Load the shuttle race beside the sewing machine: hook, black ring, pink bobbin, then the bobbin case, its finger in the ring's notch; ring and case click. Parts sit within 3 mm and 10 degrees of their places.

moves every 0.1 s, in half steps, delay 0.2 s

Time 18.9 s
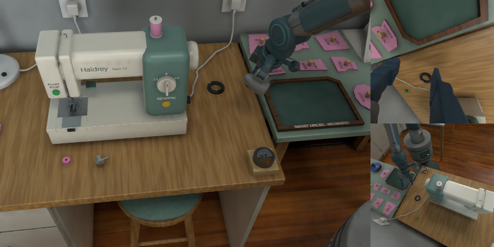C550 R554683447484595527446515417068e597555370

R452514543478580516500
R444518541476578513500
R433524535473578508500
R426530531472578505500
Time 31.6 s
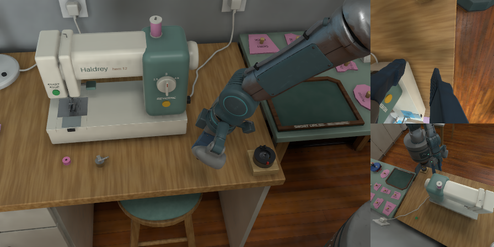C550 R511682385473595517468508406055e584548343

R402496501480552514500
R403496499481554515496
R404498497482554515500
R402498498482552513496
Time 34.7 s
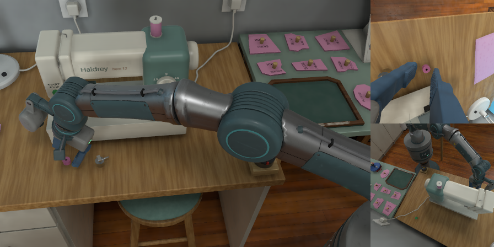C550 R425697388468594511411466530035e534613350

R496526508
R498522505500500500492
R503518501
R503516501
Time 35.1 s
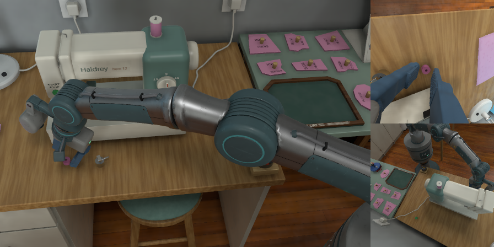C550 R424700389468594511411466530030e533619350

R504508499
hold
R504498499
hold
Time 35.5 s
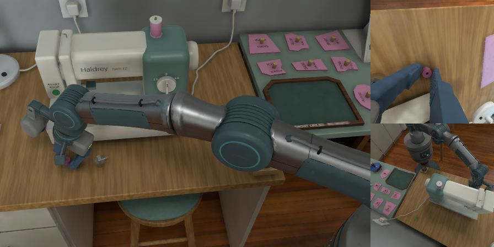C550 R423704389468594511411466530025e532622351

hold
R506498498499500503497
R505498496499500503485
R505498496
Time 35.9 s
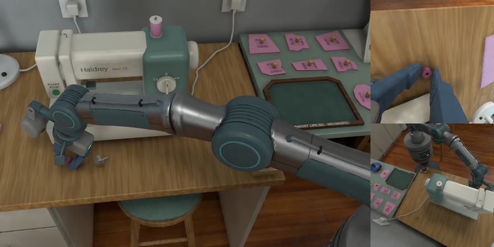C550 R423704389468594511411466530025e532622351

hold
hold
R504496499500500500492
R504492499
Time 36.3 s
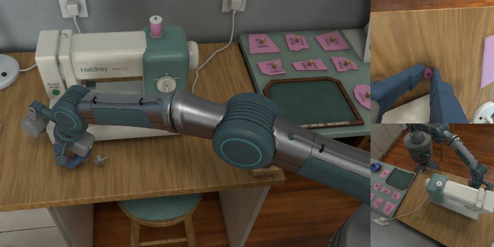C550 R423704389467594511411466530018e532620351

R504486499
R504476499
R504472499
R504470499
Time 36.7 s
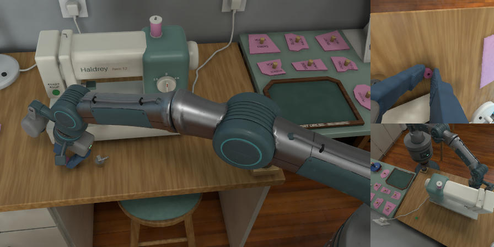C550 R423703389467594511411466530017e533619350

R504470499
R504476499
R504484499
hold
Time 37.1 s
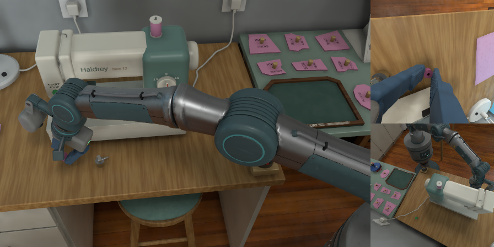C550 R423697388467594511411466530017e533616350

hold
hold
R526488502503500501500
R551480501503498503500
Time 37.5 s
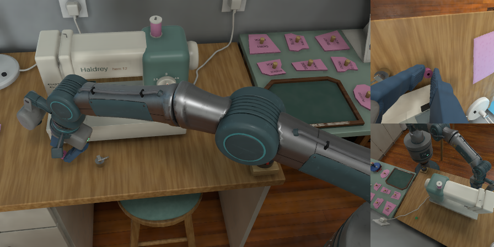C550 R423696388467594511411466530017e533616350

R581466502506494504500
R601468499504492501500
R613472499506490498500
R617478500505490496500
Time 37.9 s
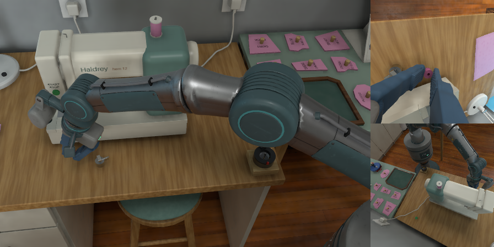C550 R435693389464593513411462527017e542592349

R617484502507490494500
R618486502507490494500
R620488501506490492500
R621488499505488493500
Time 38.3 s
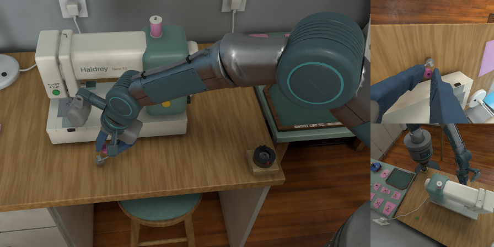C550 R458688389464592515409462519017e555572348

R619490502504488491500
R619490505504488491500
R618488504506490489500
R619488502507490491500
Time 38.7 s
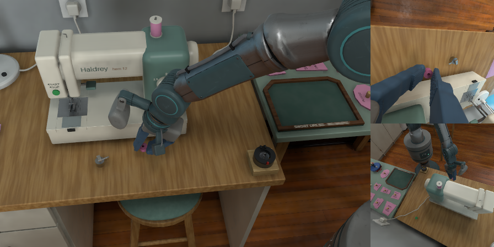C550 R482686389467593516407465509017e568560347

R621488500505488491500
R621490501505488489500
R620492502503488490500
R616496501502490492500
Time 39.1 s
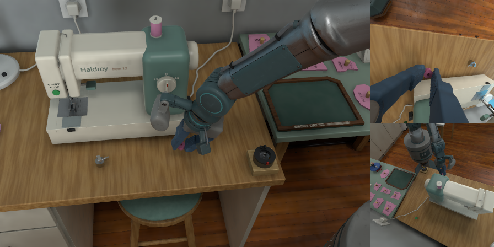C550 R504684389470594517405469501017e578553346

R594498500498492496500
R572500500496492498500
R556500501496494498500
R554502499496494500500
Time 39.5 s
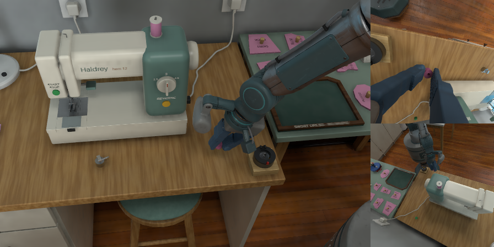C550 R528683389472595516404473493017e592546345

R554502498492494502500
R556502499490494504500
R554504499490494505500
R552504497490494505500
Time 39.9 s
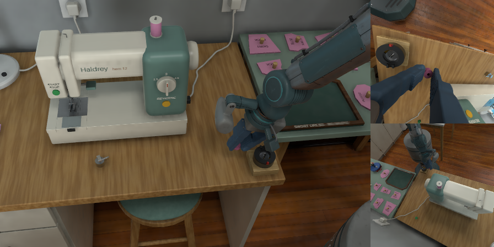C550 R538684389471595511404472490017e596544345

R548504498489494507500
R545506496489494507500
R543506496489494509500
R541506496491494509500
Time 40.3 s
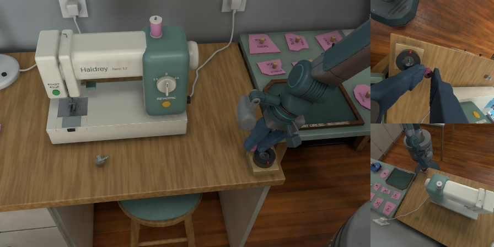C550 R549685389466594502407466489017e603544349

R532514498493496507500
R521524496
R508520497
hold
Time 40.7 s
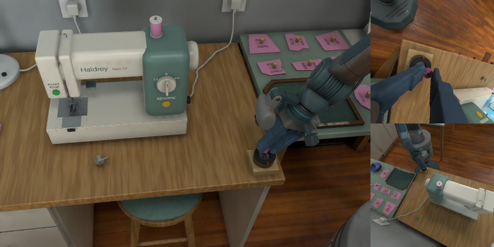C550 R557687389460592495409460488017e605545355

R503498496500500500500
hold
hold
hold
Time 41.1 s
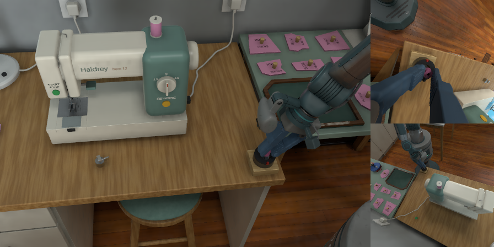C550 R557689389460592495409460488017e605546356

hold
hold
R498498498
R497498496
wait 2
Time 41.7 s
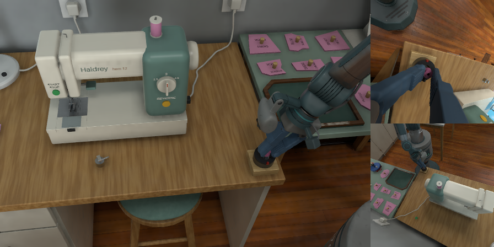C550 R557690389460592495409460488017e604546356

hold
R501502504
R503504508500498502500
R503504506
R502500502500500500500
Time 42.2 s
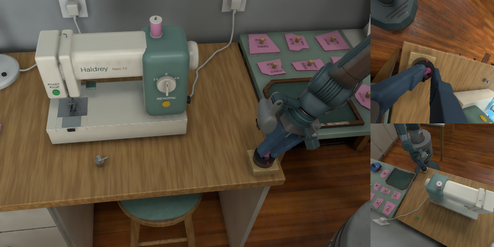C550 R557690389460592494409460488017e604546357

hold
hold
hold
hold
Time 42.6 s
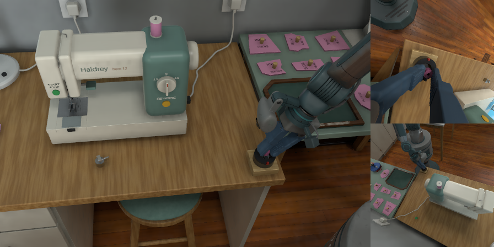C550 R557691390460591494409460487017e604547358

hold
R503502496
R503506496
R503506496
R502504498
R502502498
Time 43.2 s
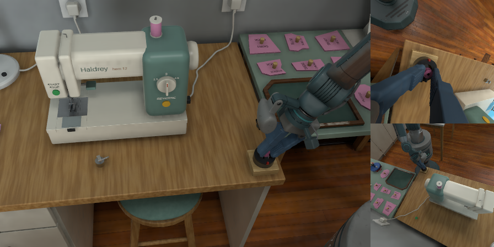C550 R557692390460591494409460487017e604547358

hold
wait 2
R500498498500500500514
R500498498500500500508
hold
